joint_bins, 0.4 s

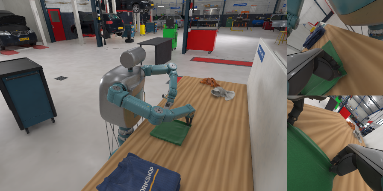R joints 81 9 -88 64 96 -48 -37, 545 56 821, 1 2 -100, 14 99 2, 2, tips 15 35 125, 21 52 126, 2 52 125. L joints 100 43 -122 120 95 -28 -32, 351 85 821, 0 -2 -100, 14 99 -1, 2, tips 15 -34 125, 21 -51 125, 8 -51 125. Torso joints 262. Base. Camera 584 -1058 1623, -31 84 -45, 94 34 -3

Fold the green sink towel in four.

130 135 131 137 129 127 130 0 129 129 127 128 128 127 128 127 128 135 125 128 134 121 124 144 0 128 128 128 128 128 128 128 128 128 128 128 128 128
